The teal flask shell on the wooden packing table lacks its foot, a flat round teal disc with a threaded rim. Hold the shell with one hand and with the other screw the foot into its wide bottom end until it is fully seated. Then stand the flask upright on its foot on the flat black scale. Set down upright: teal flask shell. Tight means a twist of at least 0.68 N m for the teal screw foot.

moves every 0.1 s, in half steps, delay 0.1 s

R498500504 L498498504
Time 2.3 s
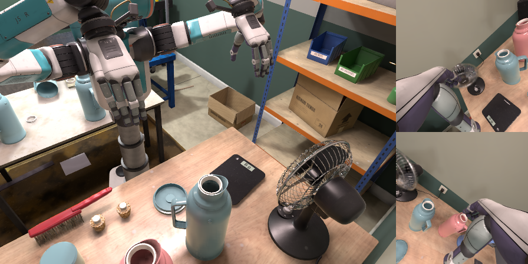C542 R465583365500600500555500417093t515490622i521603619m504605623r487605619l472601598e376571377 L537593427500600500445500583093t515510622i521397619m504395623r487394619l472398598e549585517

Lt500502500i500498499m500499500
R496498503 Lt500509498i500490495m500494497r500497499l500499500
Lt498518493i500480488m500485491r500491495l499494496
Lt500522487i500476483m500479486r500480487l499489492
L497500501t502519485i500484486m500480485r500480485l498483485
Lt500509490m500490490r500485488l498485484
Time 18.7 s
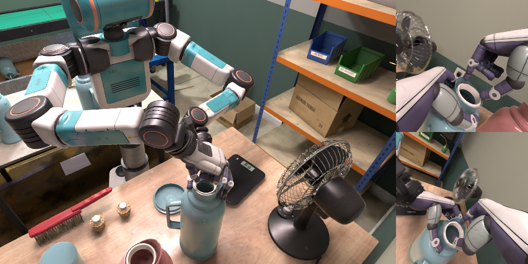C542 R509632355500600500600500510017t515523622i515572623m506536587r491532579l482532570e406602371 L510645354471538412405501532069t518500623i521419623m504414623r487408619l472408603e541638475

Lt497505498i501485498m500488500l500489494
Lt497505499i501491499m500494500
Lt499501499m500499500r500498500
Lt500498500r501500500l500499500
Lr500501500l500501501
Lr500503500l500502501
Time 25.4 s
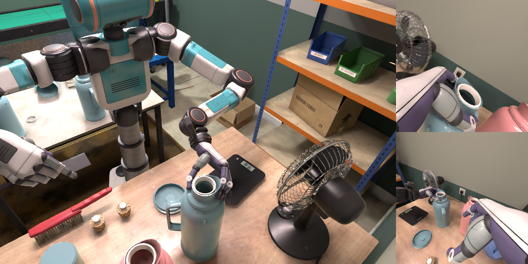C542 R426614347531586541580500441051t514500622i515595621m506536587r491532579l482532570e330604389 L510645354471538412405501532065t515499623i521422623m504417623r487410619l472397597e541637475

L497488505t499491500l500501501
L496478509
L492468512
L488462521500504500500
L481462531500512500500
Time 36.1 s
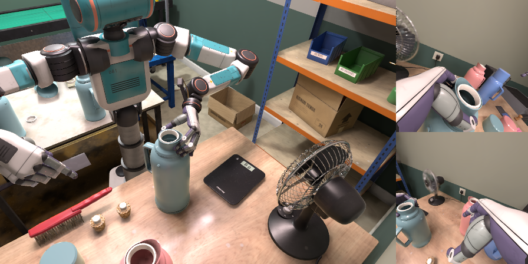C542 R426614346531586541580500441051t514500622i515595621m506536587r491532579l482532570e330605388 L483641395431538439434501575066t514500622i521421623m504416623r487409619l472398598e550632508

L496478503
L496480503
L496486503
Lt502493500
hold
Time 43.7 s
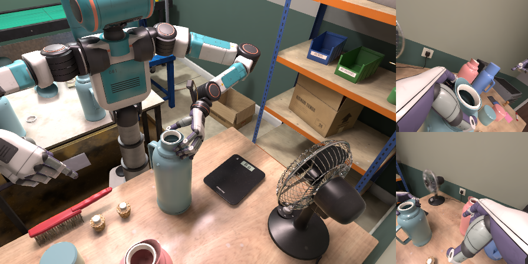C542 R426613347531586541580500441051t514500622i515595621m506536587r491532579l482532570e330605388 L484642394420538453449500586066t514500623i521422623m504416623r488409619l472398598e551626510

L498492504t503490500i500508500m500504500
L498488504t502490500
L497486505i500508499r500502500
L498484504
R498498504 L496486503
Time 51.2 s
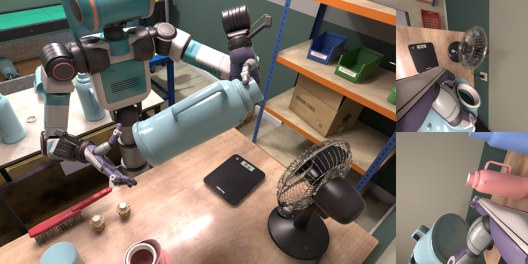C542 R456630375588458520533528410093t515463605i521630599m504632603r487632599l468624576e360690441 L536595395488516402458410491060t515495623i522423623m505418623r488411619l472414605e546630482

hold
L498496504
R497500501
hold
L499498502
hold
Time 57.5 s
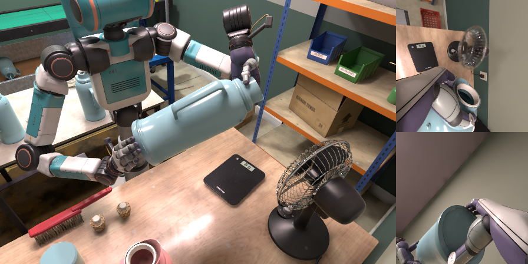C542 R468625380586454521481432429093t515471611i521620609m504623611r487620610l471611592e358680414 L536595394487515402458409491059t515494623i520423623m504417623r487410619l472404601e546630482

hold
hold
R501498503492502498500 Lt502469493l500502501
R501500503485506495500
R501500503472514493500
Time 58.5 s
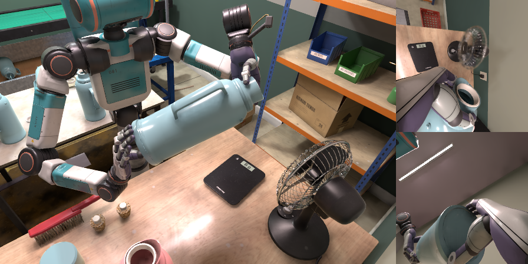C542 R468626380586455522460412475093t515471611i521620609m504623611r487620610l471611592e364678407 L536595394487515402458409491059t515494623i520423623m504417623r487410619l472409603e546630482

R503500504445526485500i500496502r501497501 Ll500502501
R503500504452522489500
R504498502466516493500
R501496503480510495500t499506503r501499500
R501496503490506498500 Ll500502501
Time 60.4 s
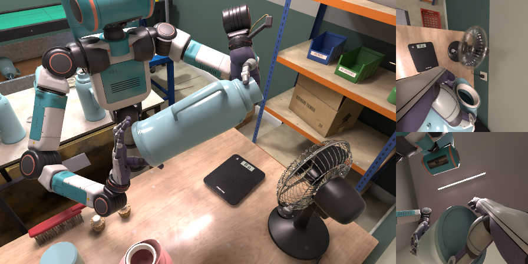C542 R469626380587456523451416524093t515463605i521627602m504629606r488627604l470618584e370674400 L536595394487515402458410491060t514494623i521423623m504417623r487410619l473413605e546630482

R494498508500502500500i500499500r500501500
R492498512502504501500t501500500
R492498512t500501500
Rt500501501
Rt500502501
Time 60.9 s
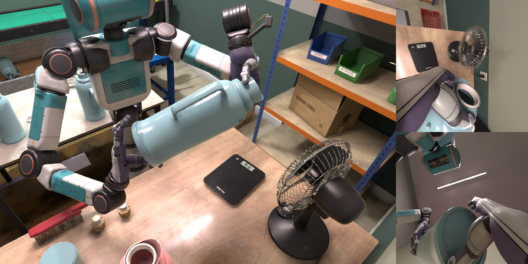C542 R468626381587456521452416524093t515463605i521626602m504629606r488629603l469621580e369675401 L536595394487515402458410491060t514494623i521423623m504417623r487410619l473413605e546630482

hold
hold
Rt500502501i500499501m500498502r500497502l500501499 Lt502468493r501508500l498501500
Rt500505503i500496504m500494505r500494505l501498503
Rt501507507i500493507m500491507r500491507l502495506
R498498504t501505506i500490508m500489508r500489508l502492509
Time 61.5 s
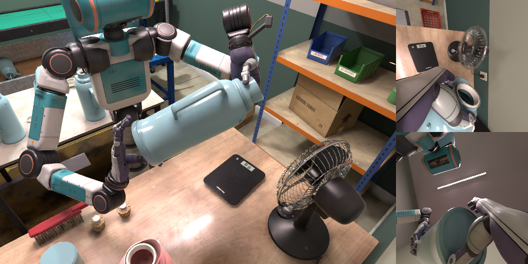C542 R468626381587456521452416524093t514467608i521624605m504625610r488625606l469621581e368675401 L536595394487515402458409491060t514495623i521423623m504417623r487410619l472413605e546630482

Rt500499499i500489508m500495504r500495504l502491509
Ri500494504m500495504r500496503l501497503
Rt500505503i500500499m500499500r500495503l501496503
Rt501511507i500501499l500496503
Ri500502499r500499500
Rt500508505i500499501
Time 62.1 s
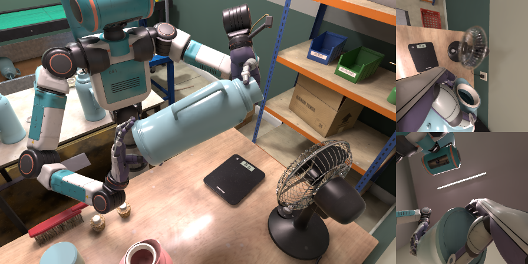C542 R468626381587456521452416524093t515468610i521616611m504617615r488616613l472611591e368675401 L536595394487516402458410491060t514495623i521423623m504417623r487410619l472413605e546630482

R498498504498500499500m500498501 Ll500502500
Rr500499500
R499496502496502498500t499505503 Ll500501500
R501496503495502497500r501500500 Ll499496499
R498498504495502496500
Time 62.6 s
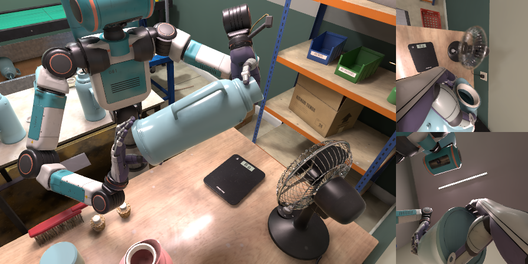C542 R468627381588457521453416526093t516471611i521617611m504618615r487618612l471609593e368674401 L536595394487515402458409491060t514495623i521423623m504417623r487410619l472414605e546630482

R498498504497502496500
Ll501501500
hold
hold
R501496503t498507503i500497501m501496501r500498501 Lt502468493l500498499
R501496503496500498500t498506503
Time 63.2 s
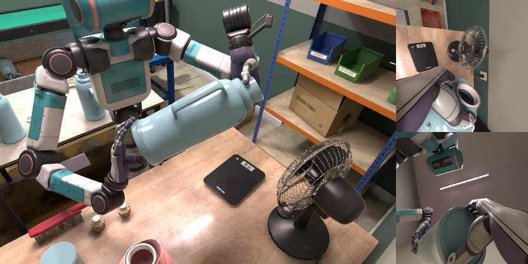C542 R468627381588457521452417529093t516471611i521617611m504618615r488618612l471609593e368674401 L536595394487515402459409491060t514495623i521423623m504417623r487410619l473411604e546630482

R500496504495502497500r500497501 Ll500496499
R502498505493504497500t498507504m500497501 Ll500496499
R503498504489506495500r500498501
R501498503483508494500r500499500 Ll499500500
R502500501470514493500
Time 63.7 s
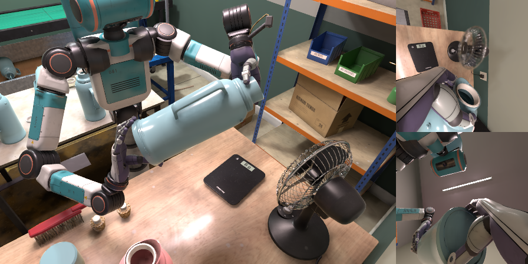C542 R469627381588457520452420536093t515470611i521616611m504618615r487617612l471608593e369674400 L536594395487515402458409491060t515495623i521423623m504417623r487410619l472406602e546630482

R504500502457520488500
R504502500445526485500
R504502500437530484500t498506504i500498501r501500500 Lm500511499l500499500
R504502500435532483500
R504502497433532482500
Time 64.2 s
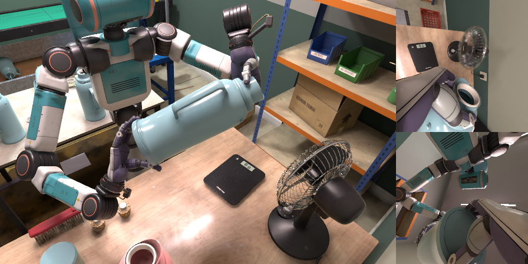C542 R470628381588457520458452577093t515471613i521616611m504618615r488618611l471608593e371670395 L536595395487515402458409491060t515494623i521423623m504417624r487410619l471407603e546630482

R503502495434532484500
R503500495434532484500t499502500m501494502r500497502 Lm499512498r500507501l501501501
R502498496434532484500t499502500i500495502
R502496496437532484500t499503501m501493503r500495502
R501496494437532484500i500494503m500492503r501494503 Lr500506500l500502501
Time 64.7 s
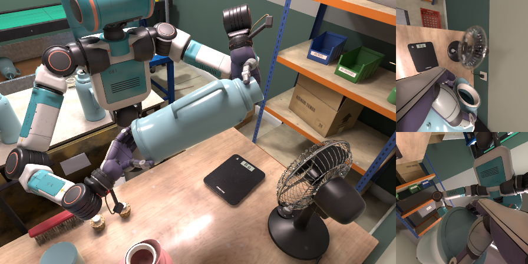C542 R470629379587456521484514598093t514476615i521617610m504619614r487619611l471608593e368664390 L536595395487515402459409491060t515494623i521423623m504417624r487410620l472407603e546630482

R501496494436534485500
R500494496436534485500t498504502i500493504m500491503
R500494496437534484500t497505502i500492504r501494503
R498492495437534484500i500491504m501490503r501493504 Lm500512498l500502501
R497492496437534484500
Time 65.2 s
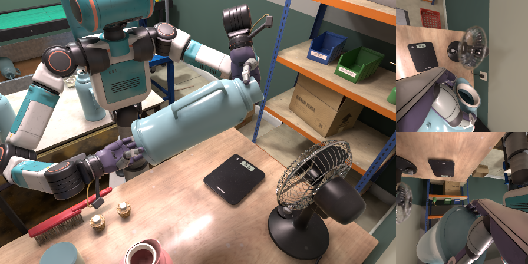C542 R470628376587456521517568571093t517476615i521616611m504618615r487618611l471608593e359660390 L536594395487515402458409491060t515494623i521423623m504417624r487410619l472409604e546630482

R496490498437534484500t495507503i500490504m501490503r501491504
R498490499437534484500t495508503m501489503r501489505
R498490499437534484500 Ll500502501
R497490501440532483500t495509503i499489504m501489503
R496490503446530483500t495510504m501488503r502489505
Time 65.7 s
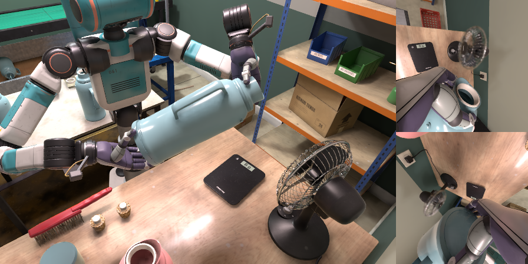C542 R470626375587456521542590511093t517475615i521615612m504617615r487617612l471608593e348657393 L536594395487515402458409491059t515494623i521423623m505417624r487410619l472412605e546630482

R496490503453526487500t494511504i499489504r502488505
R496492503468518489500
R498494504479512492500t493513505i499488505m501488504r502488505
L496500503502500501500
Rt491515506i500487505m502487504r502487505 L496500503
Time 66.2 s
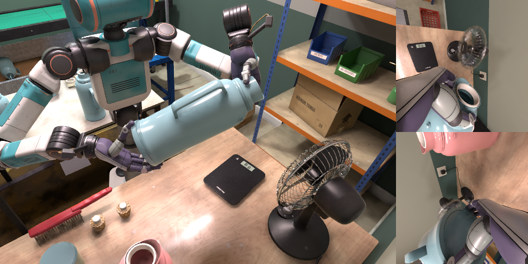C542 R469625375587456521548583473093t518475615i521615612m504617615r487616613l471608593e342656396 L536594395487514402458409492059t514494623i521423623m505417624r487410619l472412605e546630482

hold
Rt490517506i500486505m502486503r503487505
R500496504499502497500t490519506
R500496504493504497500
R500496504486508493500t490521507i500485505m502486503
R500496504482510491500
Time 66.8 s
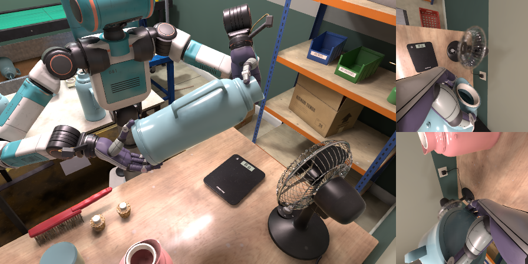C542 R469625375588457521548583471093t517475616i521614612m504616616r487616613l471608593e342656397 L536594395487514402458410492059t514494623i521423623m505417624r487410619l472412605e546630483

R498494504481510493500
R498494504481510493500
R500496504483510494500t490522507m502486503r504487505
R500496504486510493500
R500494504486508493500
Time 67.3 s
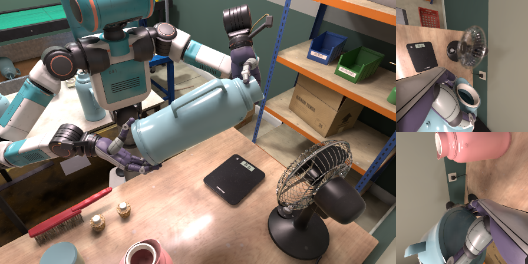C542 R469625375587456521548575454093t518474616i521613613m504616616r487615613l471608593e342659399 L536594395487514402458409493059t514494623i521423623m505417624r487410619l473412605e546631483

R500496504485508495500t488522507r504486505
R500496504486508496500
R500496504491506496500 Lt504468493r501507501
R500496504494504495500
R501496503493504497500t487523507m503485504
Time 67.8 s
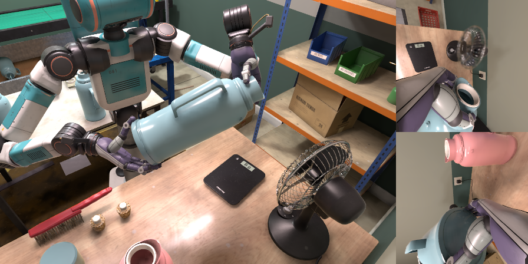C542 R468624375588456521547569445093t518474616i521613613m504615616r487615614l471608593e343663402 L536594395487513402458409493059t514494623i521423623m505417624r487410620l473412605e546631483

R501496503493504497500 Lr500505500
R500496504
R500496504495504497500
R500496504493504497500
hold
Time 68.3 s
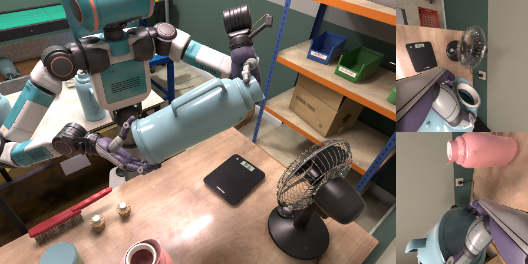C542 R468624375588456521547567442093t518474616i521613613m504615616r488615614l471608593e343664403 L536594395486513402458410494059t514494623i521422623m505417624r488409620l473412605e546631483

R500496504495502496500
R501496503493504497500t486524507r505485505
R501496503493504497500
hold
R498498504500500500500 L498498504499500502500
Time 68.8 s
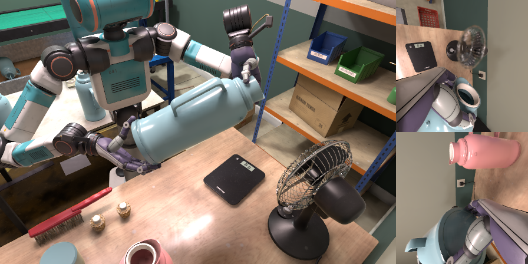C542 R468624375587456521547565440093t518474616i521613613m504615616r488615614l471608593e344665403 L536594395486513402458410494059t514494623i521422623m505417624r488409620l473412605e546631483

Lt505468493r500506500l499502501
hold
hold
hold
R499498502495504497500
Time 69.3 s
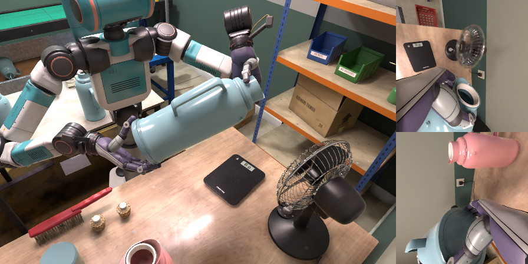C542 R468624375588457521547566441093t517474616i522613613m505615617r489615613l471608593e343664403 L536594395485511402458409496059t514494623i521423623m505417624r488409620l472412605e546632484

R498498504492504498500
R498498504492504498500
hold
hold
R499498502498502499500t493518507i500490504m501489503r502490504
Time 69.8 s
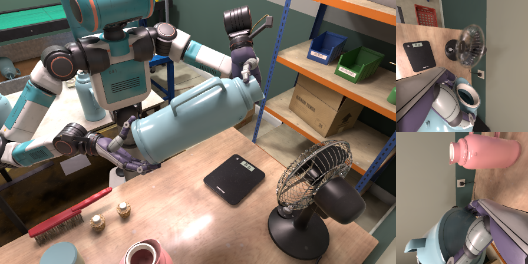C542 R468624375588457521547565440093t517474616i522613613m505615617r489615614l471608593e343665403 L536594395485511402458410496059t514494623i521422623m505417624r488409619l472412605e546632484

R497498501500500500500t497505503i500497501m501496501r501496502 Lt507468493m498513497r500507501
R497498501500500500500t499500500i500501500m500501500r500501500
R496498503500500500500t499500499i500501499m500501499r500501499l500501499
R495500502t498499499m500501499r500501499l500502499 Lr500506500
R493502501t497498499i500500499l500502498
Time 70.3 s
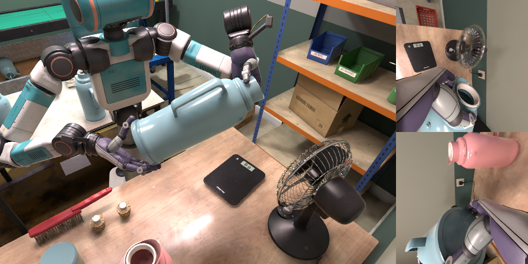C542 R468624375587456521547566442093t520473615i522616612m505618616r488617613l471609593e343663403 L536594395486512402458410495060t515494623i521422623m504417624r487410620l472413605e546631484

R487506500t497498496i500502498m501502498r501503498l500503497 L498496504503498504500
R478508499t497496493i500508494m500508493r500508494l499506494
R474510499t498494492i500511491m500511490r500509493l498510490
R472512498t498493494i499512490m499511490r499511491l498510489
Rt499495496r499508493l498508491 Lt503467493m500512498r500506500l501501500
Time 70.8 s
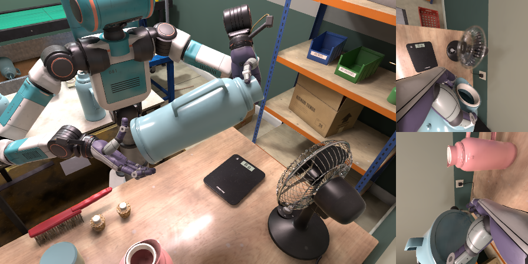C542 R465626374588457521547566441093t517469610i522620608m505623611r488622609l471614588e337660404 L536594395486514402458409493060t517494623i521422623m503417623r487410620l472413605e546631483

R493500501m499504497r500506494l498504494
Rl499502497
L498498504497500501500t502467493r501506500l500498499
hold
Lt502468493l500497499
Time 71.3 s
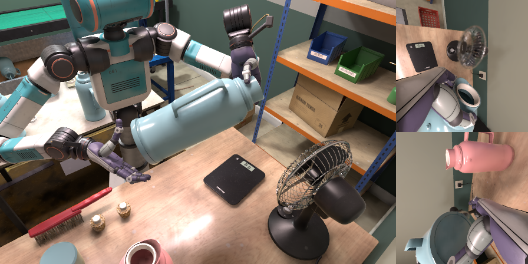C542 R462627374588457521547566441093t515464605i521630599m504632603r488633599l468624577e334658405 L536594395487513402458409494059t516494623i521423623m504417623r487410619l472413605e546631483

R498500504 Ll500495499
R492502503495496502500
R487502500487492505500 L500496504
R479498497475488510500 L503498508500504496500
R476494495467484513500e477422469 L504502511498506490500t504468493l500501501
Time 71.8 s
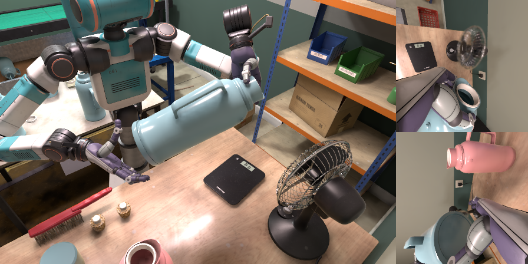C542 R461628374587459526548564440093t515464605i521630599m504632603r488633599l468624576e331652403 L536594395487513402458410494059t514494623i521423623m504417623r487410619l472407603e546631483

R476482500458480518500e497466483 L507510519498510481500
R480468510450474521500 L508516526496514471500
R486456516446470521500 L508520530495518464500l500502501
R493452519446468521500 L507522532495520460500
R502454523448470522500 L507524532495520460500
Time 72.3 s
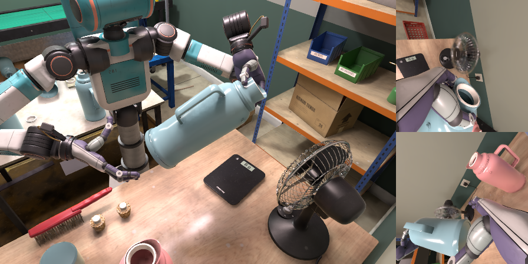C542 R456623375583491555552545428093t515464605i521630599m504632603r488633599l468624576e328638397 L538598400479515403438422502059t515494623i521423623m504417623r487410619l472409604e548634495

R512460526446472521500 L507524532495520460500
R522468528446472521500 L509528533494520457500l500502501
R532474531445470523500 L509532533494520457500
R537476535445470523500 L510538531495520458500
R538478536446472521500 L511544532495520458500e482504584
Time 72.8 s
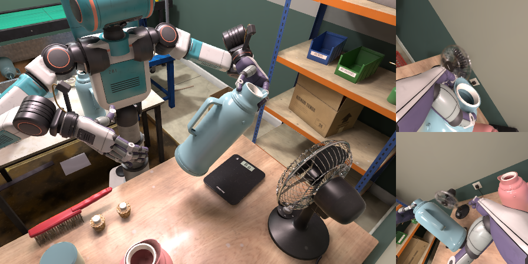C542 R460615382561540568566520428093t515464605i521630599m504632603r488633599l468624576e344635383 L540606408468521408414454520059t515494623i521423623m504417623r487410619l472412605e547640518

R540480537448472522500 L509546533495520458500i500523496r500507501l500502501
R539480538448472522500 L509548533497520459500
R539480538446470521500 L508548530497516463500
R541480539446470521500 L506548525497514470500t500468493m500511498r501505500l500502500
R540482541446472521500 L502544519499510479500
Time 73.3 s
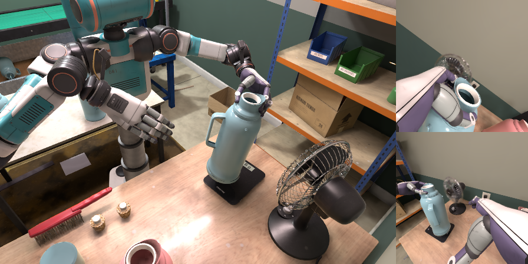C542 R471612391531581549583503444093t515464605i521630599m504632603r488633599l468624576e371624371 L543620415462532413408491537059t517494623i521423623m504418623r486411620l472414605e540639542

R538484540446472521500 L503542512501504489500l500499500
R535486539451474519500 L500536509500502496500t499468493l500495499
R530488534459478516500e566442505 L497530505
R521490525470484512500e544454505 L496522503500500500500l499500500
R512494517481490508500 L496512503
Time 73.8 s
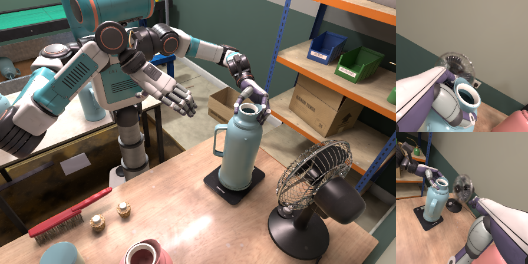C542 R481609399504599510594499466093t515464605i521630599m504632603r488633599l468624576e394606369 L544631417461536415409502542059t515494623i521423623m504418623r487411620l472411604e535644547

R504496511489494504500 L497504505l500501500
L497500505
hold
Lt500468493l500496499
hold
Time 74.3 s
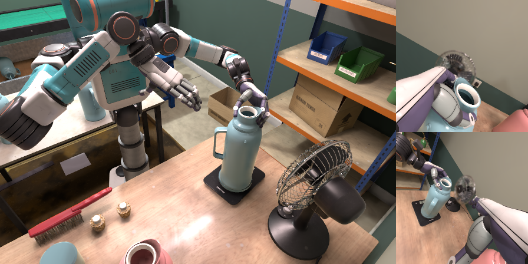C542 R483608401500600500596500471093t515464605i521630599m504632603r488633599l468624576e399602370 L544633417461536415409502542059t515494623i521423623m504418623r487411620l472412604e535645547

L500502504
L501506503502500501500
L499508502504498502500l500501500
L499506502504498500500
L498508504
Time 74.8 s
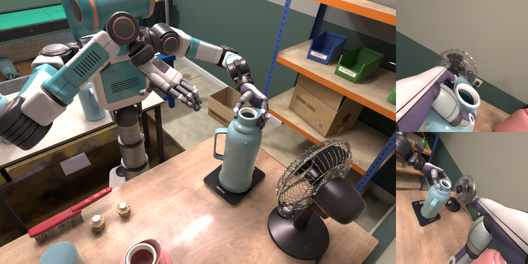C542 R483608400500600500596500471093t515464605i521630599m504632603r488633599l468624576e398602370 L544634417462537415409501542059t515494623i521423623m504418623r487410620l472408603e535645547

L498508504t500468493l500497499
L497508505l500492497
L497506505l500497499
L497506505
L497498505
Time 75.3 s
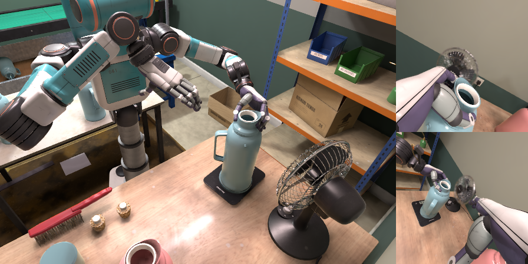C542 R483608400500600500596500471093t515464605i521630599m504632603r488633599l468624576e398602370 L544637416462538416409501541059t515494623i521423623m504417623r487410620l472404601e534646547

hold
Ll500502501
L498498504
hold
hold
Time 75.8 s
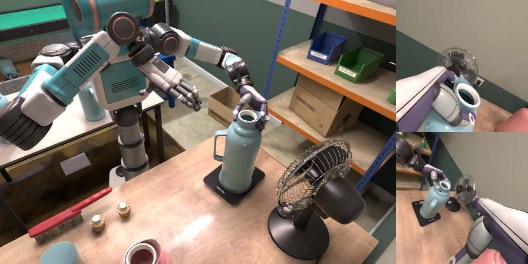C542 R483608400500600500596500471093t515464605i521630599m504632603r488633599l468624576e398602370 L544637417462538416409501541059t515494623i521423623m504417623r487410620l472407603e534646547

Lt499472494i500519497m500510498r501505500l500501501
Lt499488499i500508499m500504499r500502500
Lt500501500i500499500m500499500r500499500l500499500
hold
Ll500498499
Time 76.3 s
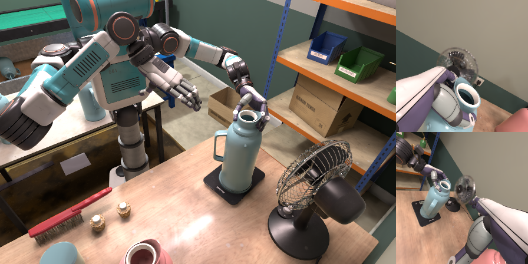C542 R483608400500600500596500471093t515464605i521630599m504632603r488633599l468624576e398602370 L544637416462538416409500541062t515496623i521421623m504416623r487409619l472408603e534646547

Lt500500499i500499500m500499500r500499500l500498499
Lt500501500i500498500m500498500r500498500l500497499
Lt500504500i500493500m500494500r500495500l500496498
Lt501506499i500486498m500490499r500491500l499494497
Lt501507499i500486498m500490499r501492501l500495497
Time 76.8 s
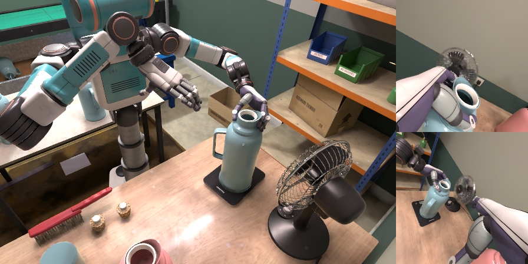C542 R483608400500600500596500471093t515464605i521630599m504632603r488633599l468624576e398602370 L544636416462538416409501541068t514499623i521417623m504413623r487406620l472404601e534646547

Lt500507499i500488497m500490499r501491499l500493495
Lt500508500i500491498m500491500r500489496l500490493
Lt500509498i500491497m500490499r500490495l500492494
Lt500510497i500490496m500489498r500488493l499491493
Lt500510495i500489494m500489495r500489493l498490491
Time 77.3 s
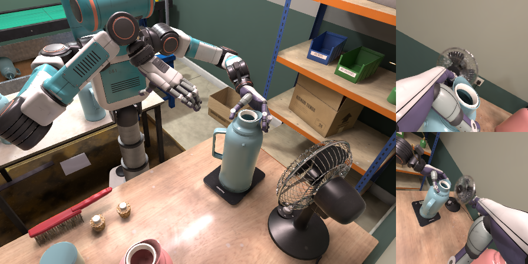C542 R483608400500600500596500471093t515464605i521630599m504632603r488633599l468624576e398602370 L544637416462538416409500541093t515511621i521399620m504398623r487390617l472392594e534646547

Lt502511495i500489493m500489494r500488492l497489489
Lt500507496l498493492
Lt500502498i500497497r500497498l499497497
Lt499499500r500501500l500500501
Lr500502502l501502502
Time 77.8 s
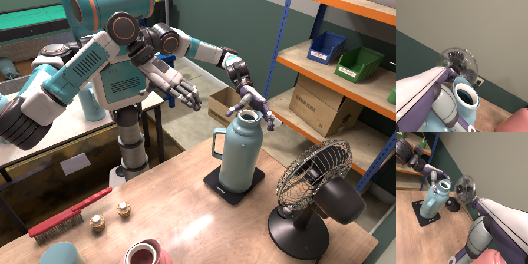C542 R483608400500600500596500471093t515464605i521630599m504632603r488633599l468624576e398602370 L544637416462538416409500541093t516523616i521385612m504384616r487376607l469380582e534646547

Lr500503502l501502502
Lr500503502l501502502
Lr500503502l501502502
L500498509r500503502l501502503
L502498514r500503502l501502503
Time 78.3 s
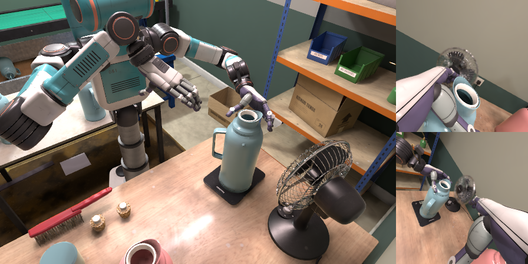C542 R483608400500600500596500471093t515464605i521630599m504632603r488633599l468624576e398602370 L544636417462538416409500541093t515522616i521385612m504383616r488381610l471383585e534646547

R506500505 L507498523l501502503
R518502509500498500500 L511498534l501502502
R537504515500494500500 L515496543l500502502
R557506520500490500500 L517494548l500502502
R572510525498488499500 L519492553
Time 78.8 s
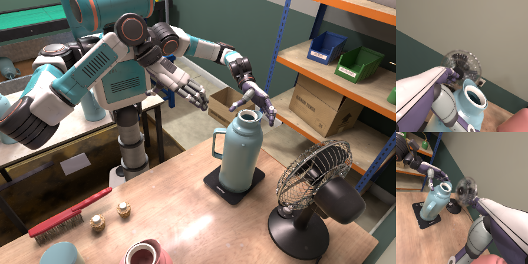C542 R489609402500600501597500474093t515464605i521630599m504632603r488633599l468624576e403602370 L548636424462538416409501541093t515522616i521385612m504383616r488383612l471386589e532644553

R584512529498488499500 L522490557
R587512530500486500500 L524488562
R590512529501486498500 L527488566
R590512529499486497500 L524486562
R588512528499486497500 L521488554e486496516
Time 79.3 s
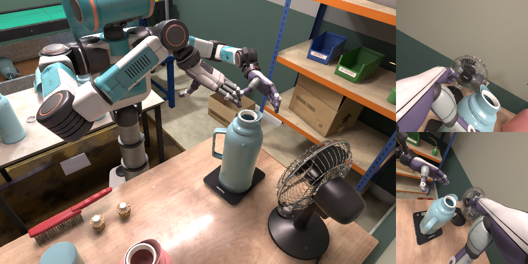C542 R513613409499600500599501487093t515464605i521630599m504632603r488633599l468624576e422601377 L555633440462538416409500541093t515522616i521385612m504383616r488383612l471387590e522646563

R582512528501488498500 L514490540
R577514525500490500500 L510494527
R568514521499492497500 L504496515
R555514519499496497500e538490531
R541512515e522478524
